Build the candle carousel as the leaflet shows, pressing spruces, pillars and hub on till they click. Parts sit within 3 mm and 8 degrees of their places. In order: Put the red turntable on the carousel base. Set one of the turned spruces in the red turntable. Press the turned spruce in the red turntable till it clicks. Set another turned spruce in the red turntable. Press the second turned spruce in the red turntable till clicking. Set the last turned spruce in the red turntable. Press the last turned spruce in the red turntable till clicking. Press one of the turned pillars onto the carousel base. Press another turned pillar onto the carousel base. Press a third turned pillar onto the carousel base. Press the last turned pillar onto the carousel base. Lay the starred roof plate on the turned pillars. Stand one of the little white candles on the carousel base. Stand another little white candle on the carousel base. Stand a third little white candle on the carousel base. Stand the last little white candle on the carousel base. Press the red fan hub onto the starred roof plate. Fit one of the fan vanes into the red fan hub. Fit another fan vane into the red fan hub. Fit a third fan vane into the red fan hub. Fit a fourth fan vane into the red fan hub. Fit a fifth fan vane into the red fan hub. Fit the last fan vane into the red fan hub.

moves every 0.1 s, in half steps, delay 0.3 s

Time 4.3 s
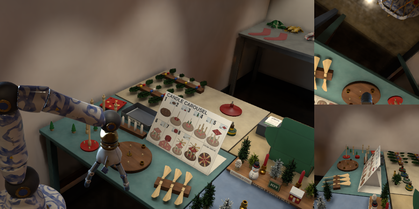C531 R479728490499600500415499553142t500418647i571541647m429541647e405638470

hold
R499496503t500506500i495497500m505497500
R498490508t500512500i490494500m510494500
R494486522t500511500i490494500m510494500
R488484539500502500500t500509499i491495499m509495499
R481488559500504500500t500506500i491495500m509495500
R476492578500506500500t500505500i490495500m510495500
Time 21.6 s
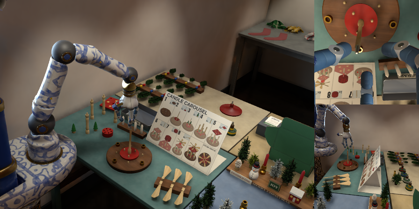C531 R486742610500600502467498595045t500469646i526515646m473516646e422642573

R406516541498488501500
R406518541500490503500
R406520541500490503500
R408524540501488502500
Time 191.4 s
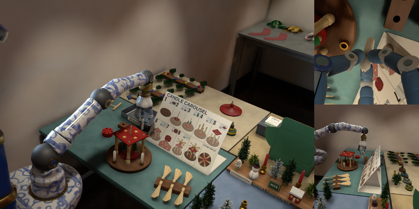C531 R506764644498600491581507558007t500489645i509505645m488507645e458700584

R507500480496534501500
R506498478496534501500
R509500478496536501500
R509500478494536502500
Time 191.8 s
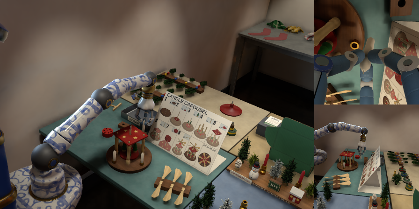C531 R507764639494599490594509533007t500489645i509505645m488507645e459698582

R506502478494536502500
R506506478496536501500e510494487
R505506476496534501500
R503514473494530502500
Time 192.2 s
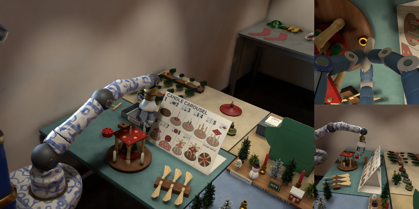C531 R509764634491599488599510506007t500489645i509505645m488507645e461699581

R501520472494526499500
R498528477497516500500
R494532485
R494528492
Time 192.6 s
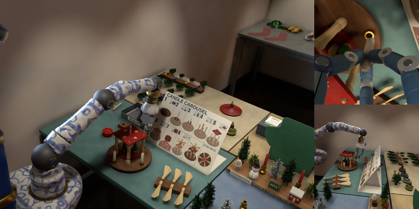C531 R510766629486598487597511480007t500489645i509505645m488507645e462697578

R498522497500500500500
R499512498
hold
hold
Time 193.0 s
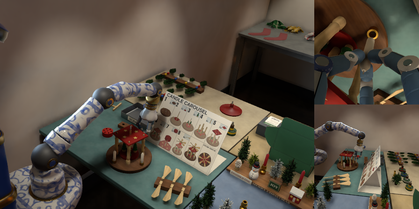C531 R509772625486598486596510473007t500489645i509505645m488507645e462694577

hold
R500502503500500497500
R500506503
R500506503
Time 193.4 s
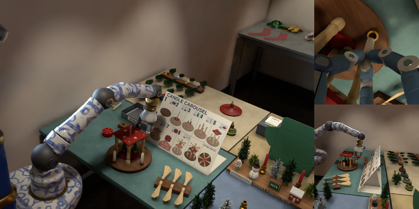C531 R509774625486598487596510473007t500489645i509505645m488507645e462694577

R501504502502500499500
R500504500
R500506500
R500508500
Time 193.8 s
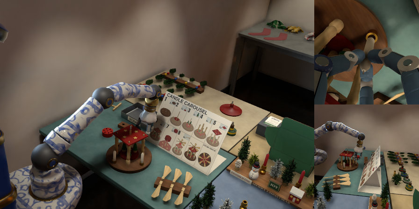C531 R509775626487598487596509473007t500489645i509505645m488507645e461694577

R500510500
R500512500
R500514500
R500512500
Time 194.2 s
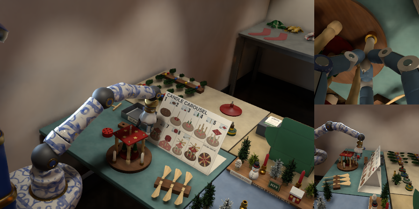C531 R509777626487598487596509473007t500489645i509505645m488507645e461694577

R500510500
R500506500
hold
hold
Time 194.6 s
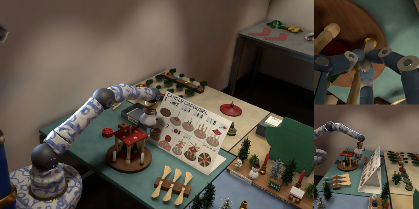C531 R509780626487598487596509473007t500489645i509505645m488507645e462695577

Rt500515491i483489488m518489488
Rt500505498i494496497m506496497
Rt500499500i501500500m499500500
Rt500499500i501501500m499501500
Rt500499500i501501500m499501500
Rt500498499i501501499m499501499
Rt500496499i503502499m497502499
hold
Rt500497501i504502501m498501501
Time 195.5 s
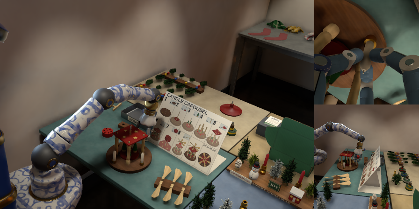C531 R509780626487598487596509473013t500486646i511507646m486508646e462696578

Rt500498501i504502501
Rt500498501
R500490500
R501478502
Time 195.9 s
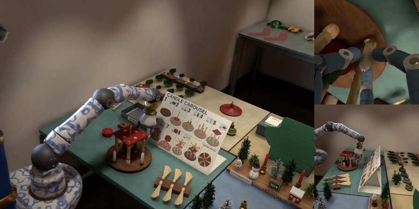C531 R509780626487598487596509473019t500482645i514508645m483510645e462696578

R505464504
R506454505
R505458504
R502472503
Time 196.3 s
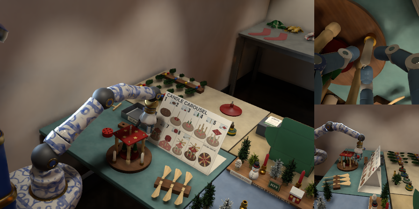C531 R509777626487598487596509473023t500481646i517510646m483510646e462695577

R501488502
hold
R500498500
hold
